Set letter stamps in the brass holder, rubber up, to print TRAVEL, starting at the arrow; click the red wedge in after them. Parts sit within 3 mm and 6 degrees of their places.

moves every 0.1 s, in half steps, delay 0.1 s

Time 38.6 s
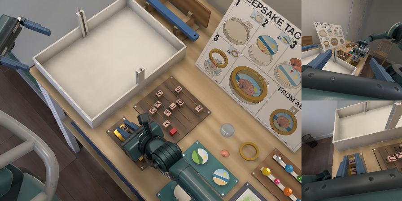C563 R483757361443556560573500569019e560721269 L429710394594507466466501406110e346730348

R502506499500500500500
R500506500
R500508500
R502510499
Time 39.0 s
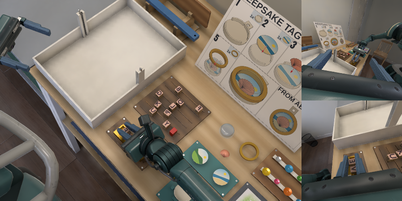C563 R483759360442556560572501569019e561720269 L429710394594507466466501406110e346730348

R502508499
R504504495
R507502493
R509500491
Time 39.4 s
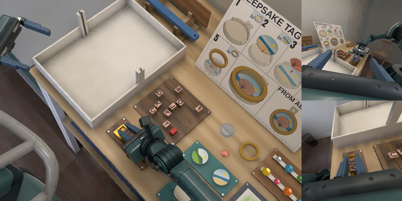C563 R483761360442556560572501569019e560721268 L429710394594507466466501406110e346730348

R509500491
R509500491
R507500493
R505502494
